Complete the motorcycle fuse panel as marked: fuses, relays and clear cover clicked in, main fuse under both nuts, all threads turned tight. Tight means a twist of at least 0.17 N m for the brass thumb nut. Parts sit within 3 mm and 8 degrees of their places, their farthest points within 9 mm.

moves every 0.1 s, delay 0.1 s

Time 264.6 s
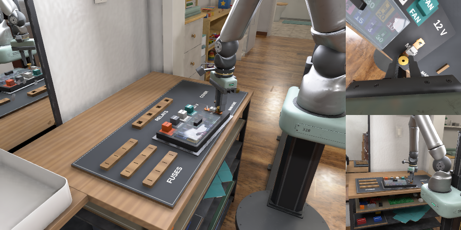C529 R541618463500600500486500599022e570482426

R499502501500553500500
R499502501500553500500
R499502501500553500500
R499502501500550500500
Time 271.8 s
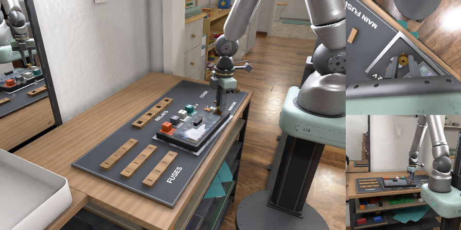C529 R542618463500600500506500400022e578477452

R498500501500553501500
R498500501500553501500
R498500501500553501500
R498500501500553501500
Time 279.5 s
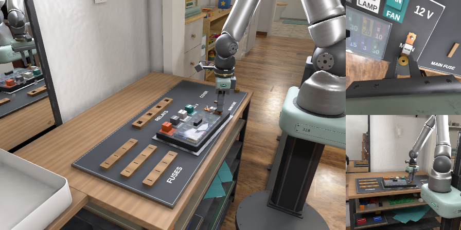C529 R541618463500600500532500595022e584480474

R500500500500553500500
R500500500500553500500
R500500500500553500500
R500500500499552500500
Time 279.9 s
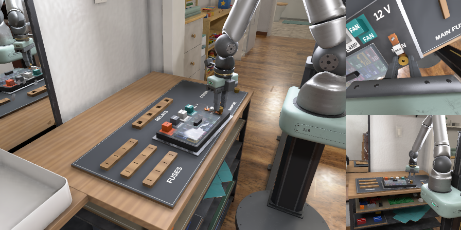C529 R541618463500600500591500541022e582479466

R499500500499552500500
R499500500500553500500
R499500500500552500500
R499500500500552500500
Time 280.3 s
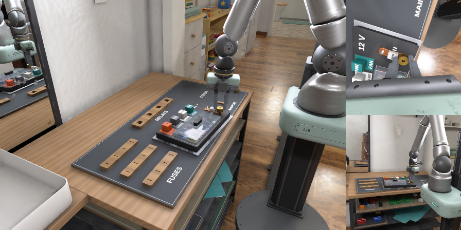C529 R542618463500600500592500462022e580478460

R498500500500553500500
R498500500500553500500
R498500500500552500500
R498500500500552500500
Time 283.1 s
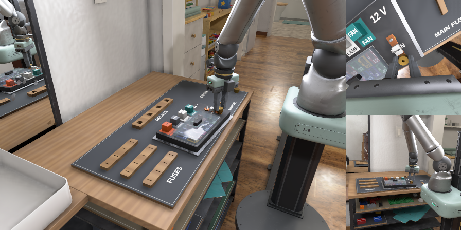C529 R541619463499600500586500550022e565488413

R499501500500499500510
R499501500500499500508
hold
R501500500
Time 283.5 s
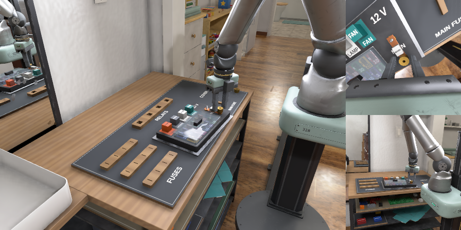C529 R541619463499600500586500551030e565489413

R501500500500496500500
R501500500500478500500
R500500499500458500500
R500500500500448500500
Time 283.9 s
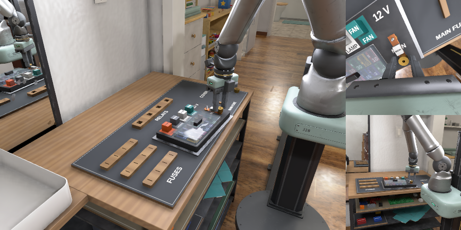C529 R541619463499600500572500570030e566486417

R500500500500447500500
R500500500500448500500
R500500500500447500500
R500499500500447500500
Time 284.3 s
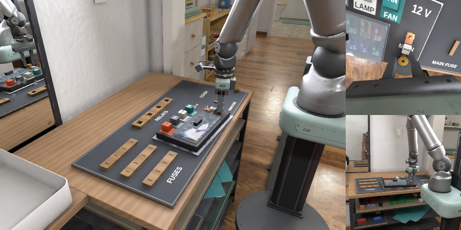C529 R541619463499600500499500600030e569482426

R500499500500447500500e507493521
R500500500501447500500
R500500500500448500500
R500500500500448500500
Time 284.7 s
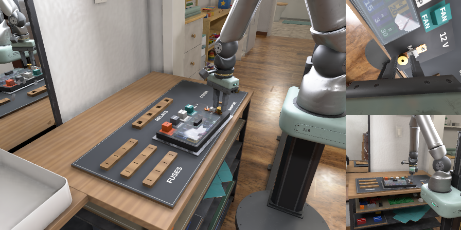C529 R541619463500600500426500567030e572480434

R500500501500447500500
R500500500500447500500
R500500500500448500500
R500500500500448500500
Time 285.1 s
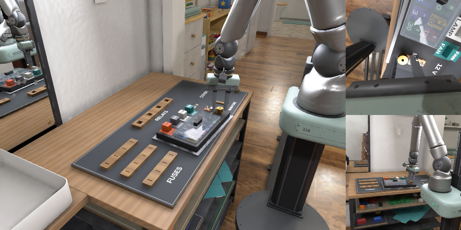C529 R541619463500600500400500492030e574478441

R500500500500447500500
R500500500500448500500
R500500500500448500500
R500500500501447500500
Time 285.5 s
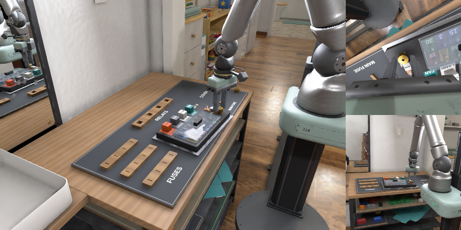C529 R541619463500600500445500416030e576478447

R500500500501448500500
R500500499500448500500e505499517
R500500500500448500500
R500500501500448500500
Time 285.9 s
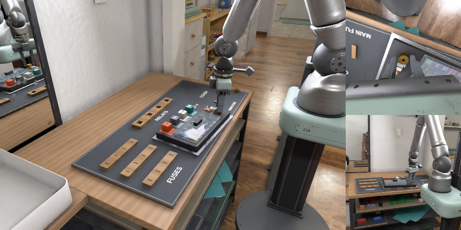C529 R541619463499600500513500401030e578478454

R500500500500447500500
R500500500500447500500
R501500500500448500500
R500500500500448500500
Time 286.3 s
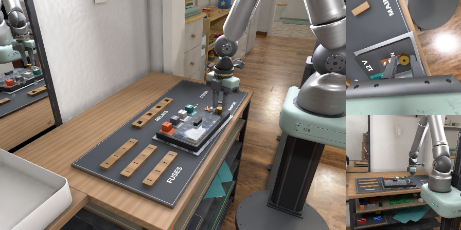C529 R541619463500600500587500450030e580478460

R500500500501448500500
R500500500501448500500
R501500500500447500500
R500500500500447500500
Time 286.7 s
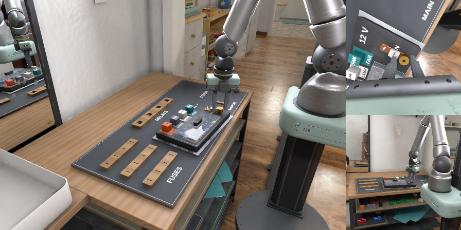C529 R541619463500600500598500519030e582479466

R500500500500448500500
R500500500500448500500
R500501500500448500500
R500501500500447500500e505506522
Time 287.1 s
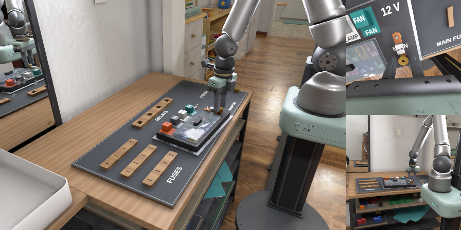C529 R541619463500600500553500585030e584481473

R500500500500451500500
R500500500500470500500
R500500499
R500500500500499500500
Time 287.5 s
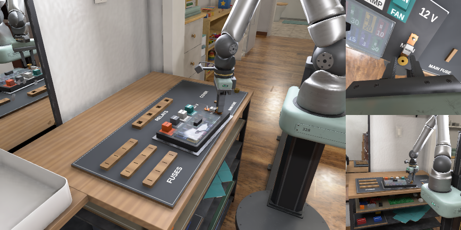C529 R541619463500600500499500600030e585482479

hold
R500500500500500500469
hold
hold
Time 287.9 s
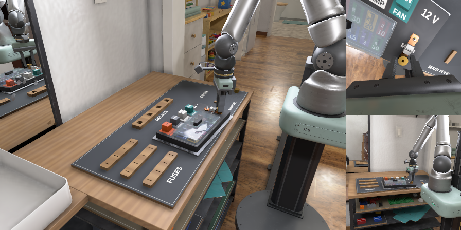C529 R541619463500600500498500600022e585482479

hold
R500500501500504500500
R500500501500523500500
R500500501500544500500
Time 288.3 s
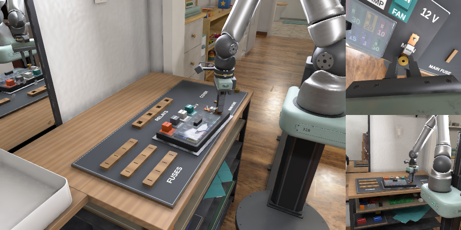C529 R541619463500600500513500599022e585482477

R500500501500553500500
R500500500500554500500
R500500500500553500500
R500500500500553500500
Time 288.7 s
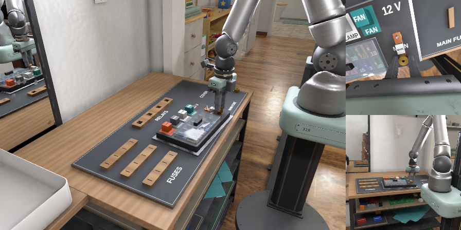C529 R541619463500600500582500558022e582479469

R499500500500553500500
R499500500500553500500
R499500500500553500500
R499500500500554500500
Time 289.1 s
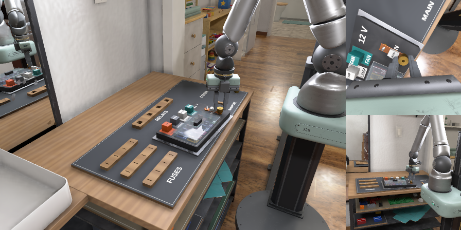C529 R542619463500600500598500480022e580478462

R499500500500554501500
R498499500500553501500
R498499500500553501500
R498499500500553501500
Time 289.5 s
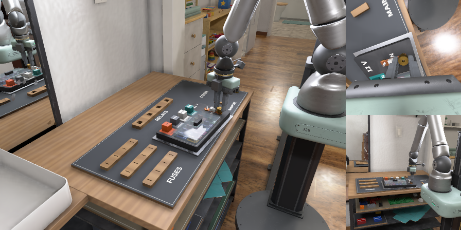C529 R542619463500600500551500414022e578478455

R498499500500553501500
R498499500500553501500
R498499501500553501500e498500491
R498499501500553501500
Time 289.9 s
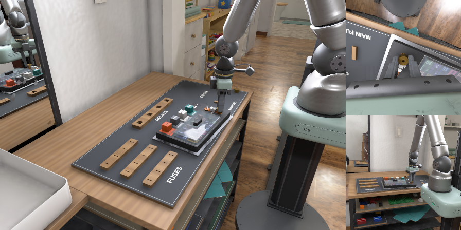C529 R542619463500600500472500404022e576478450

R498499501500553501500
R498499501500553501500
R498499501500553501500
R498499501500553501500
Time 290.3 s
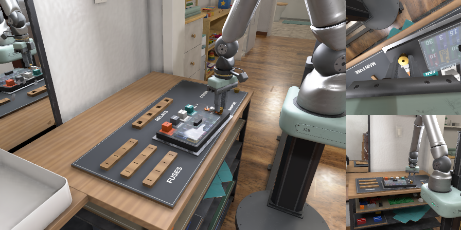C529 R542619463500600500411500455022e574478444

R498499502500553500500
R499499502500554500500
R499499502500554501500
R499499502501553500500
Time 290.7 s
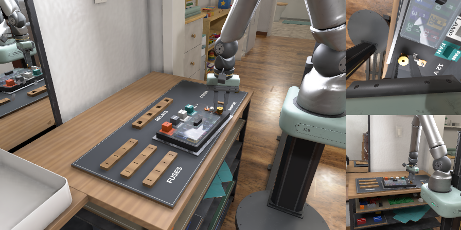C529 R541619463500600499406500535022e572479437

R499499502501553500500
R499499502500553500500
R500499501500553500500e496504484
R500499501500553500500
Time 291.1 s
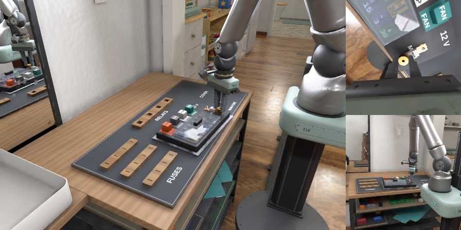C529 R541619463500600500462500593022e570481429

R500499501500553500500
R500499501500553500500
R500499501500554500500
R500499501500550499500
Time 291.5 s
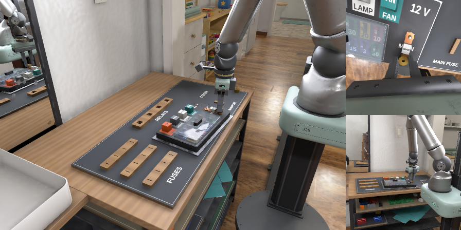C529 R541619463499600500541501591022e567485420

R500499500500532499500
R500499500
hold
hold
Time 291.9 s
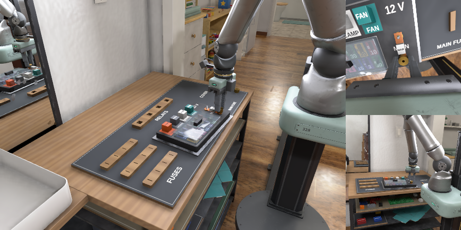C529 R541619463500600500564500577023e566487417

hold
hold
R500498499
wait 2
R500498499500516500500
R500498499500528500500
R500498499500520501500
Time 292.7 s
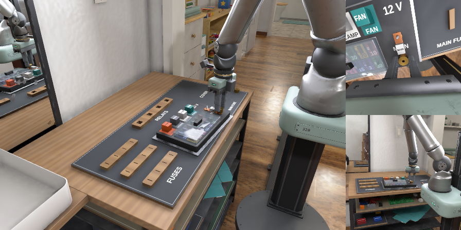C529 R541619463500600500575500566023e565488414

R500499499500508501500
hold
hold
R500499499499500500510
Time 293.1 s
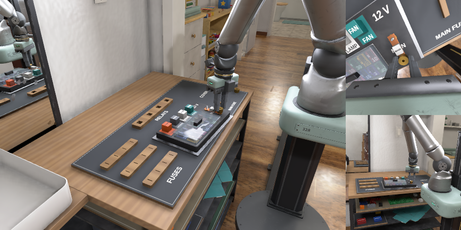C529 R541619463499600501582500557023e565488413

R500499499499500500509
hold
hold
hold
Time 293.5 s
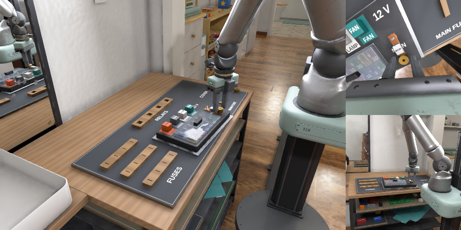C529 R541619463499600500582501557032e565488413

hold
hold
hold
R500501501
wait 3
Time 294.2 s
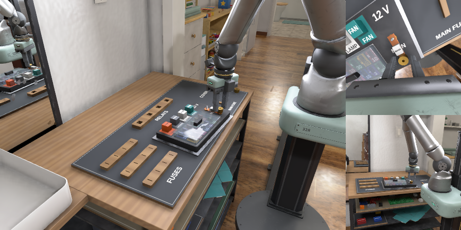C529 R541619463499600500582501557032e565488413

R500492500500495500500
R500485500500490500500
R502480504500486500500e519486506
R504479510500483500500e520485511
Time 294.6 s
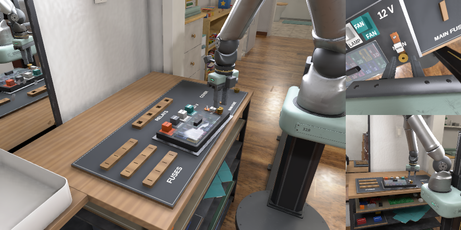C529 R542613464499600500574501567032e570484414

R508485517500481500500e514488517
R511493523500481500500e506491522
R514497530500482500500e500494526
R516499534501482499500e498495529
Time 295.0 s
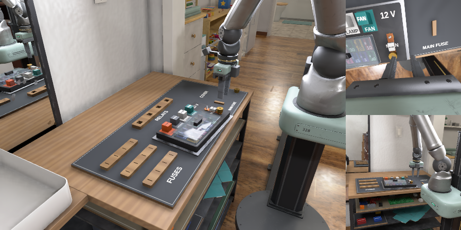C529 R546609474499600499552501586032e574480424

R517500535501482499500e498496530
R517500535500482500500e498498529
R517500535500481500500
R516500536500481500500
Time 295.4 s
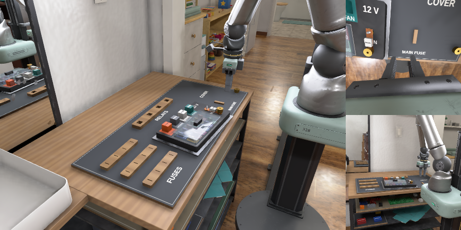C529 R554609490500600500525500597032e573479437

R517500535500481500500
R517500535500482500500
R517500535501482500500
R517501535501481500500
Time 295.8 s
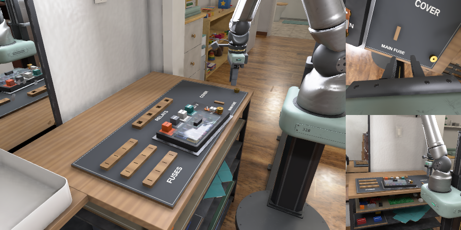C529 R562609505500600500497500600032e573479450

R516503535500481500500
R516505535500481500500
R515511531500482500500
R513517526500482500500
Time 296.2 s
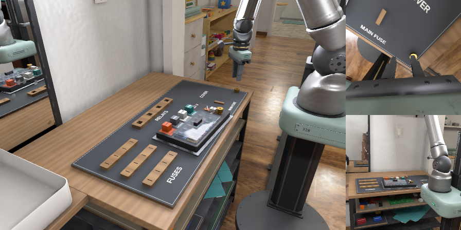C529 R569611520500600500468500595032e573483463

R509522519501481500500
R506522512501482500500
R503518506500486500500
R500513502500490500500
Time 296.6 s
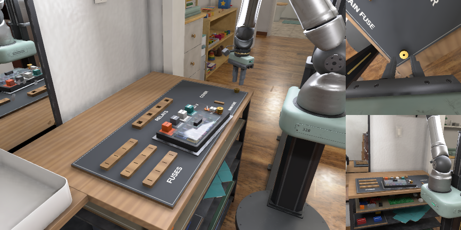C529 R572621526500600500445500583032e571488475

hold
R500501500
R500500500
R500500500500500500500
hold
R500503499
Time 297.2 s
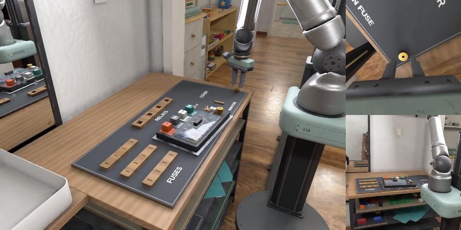C529 R572622526500600500441500581032e571488476

R500506499
R501509500
R501511500
R500509500
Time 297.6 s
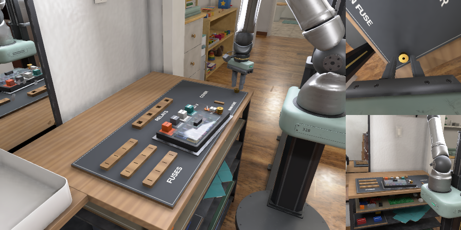C529 R572626526500600500441500581032e570490479

R499505500
R500502500
hold
hold
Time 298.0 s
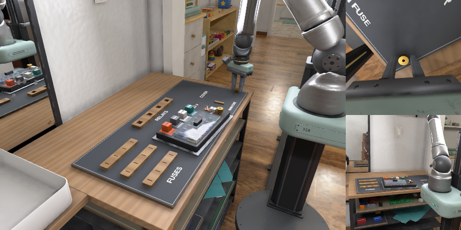C529 R572627526500600500441500581032e570491480

hold
R500500500500500500468
hold
hold
hold
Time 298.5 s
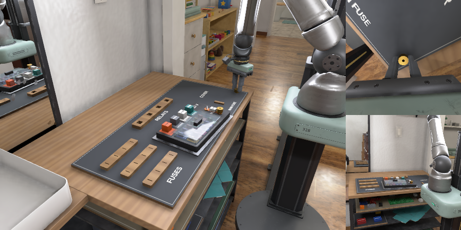C529 R572627526500600500441500581022e570491480

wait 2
R500493500500495500500
R499486499500490500500
R496478495500487500500
R492473489500484500500
